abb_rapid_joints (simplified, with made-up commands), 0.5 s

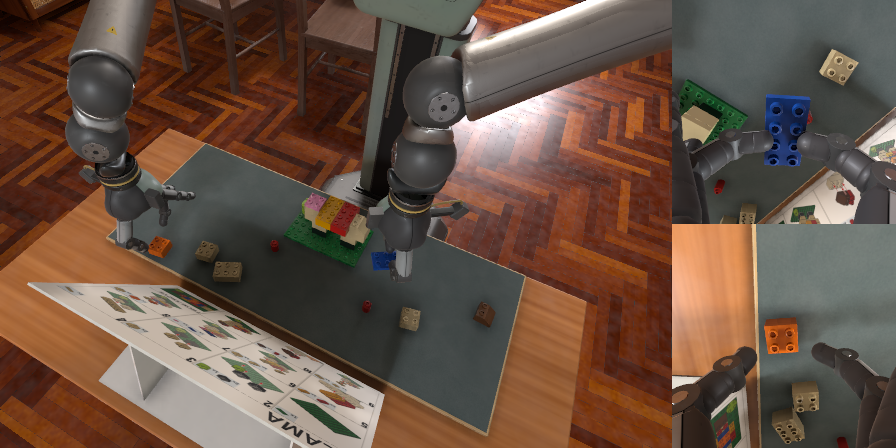R joints 96 18 -127 54 -63 24 -57, 679 -240 65, 0 0 -100, -99 -13 0, 45, tips 0 -32 145, 23 100 132, 0 31 146, -23 99 132. L joints 107 30 -119 97 -67 11 8, 555 181 121, 1 0 -100, 84 54 1, 17, tips 0 19 129, 23 -87 141, 0 -16 130, -23 -78 145. Torso joints 673. Base. Camera 922 233 688, -55 -23 -80, -45 89 5
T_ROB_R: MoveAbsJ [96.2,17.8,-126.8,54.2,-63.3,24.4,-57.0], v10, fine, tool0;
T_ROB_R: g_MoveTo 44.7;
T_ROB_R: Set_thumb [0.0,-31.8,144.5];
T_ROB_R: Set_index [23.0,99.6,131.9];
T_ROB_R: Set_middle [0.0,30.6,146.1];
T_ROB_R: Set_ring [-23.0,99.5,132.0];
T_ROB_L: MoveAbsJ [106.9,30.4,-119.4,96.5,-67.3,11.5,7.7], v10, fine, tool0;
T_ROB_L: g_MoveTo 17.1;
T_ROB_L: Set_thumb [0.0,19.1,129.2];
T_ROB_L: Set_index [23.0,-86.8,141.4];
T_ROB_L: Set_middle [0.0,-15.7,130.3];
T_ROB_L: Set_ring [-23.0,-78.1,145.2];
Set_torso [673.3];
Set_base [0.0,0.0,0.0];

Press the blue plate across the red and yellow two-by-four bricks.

T_ROB_R: MoveAbsJ [96.2,17.8,-126.8,54.2,-63.2,24.4,-57.0], v10, fine, tool0;
T_ROB_R: g_MoveTo 46.1;
T_ROB_R: Set_thumb [0.0,-32.8,145.0];
T_ROB_R: Set_index [23.0,103.0,128.6];
T_ROB_R: Set_middle [0.0,31.3,147.0];
T_ROB_R: Set_ring [-23.0,103.0,129.1];
T_ROB_L: MoveAbsJ [107.8,21.4,-117.4,102.5,-66.0,11.4,1.1], v200, fine, tool0;
T_ROB_L: g_MoveTo 2.4;
T_ROB_L: Set_thumb [0.0,12.5,125.5];
T_ROB_L: Set_index [23.0,-86.7,141.5];
T_ROB_L: Set_middle [0.0,-5.0,125.0];
T_ROB_L: Set_ring [-23.0,-78.4,145.1];
Set_base [0.0,-0.1,0.0];
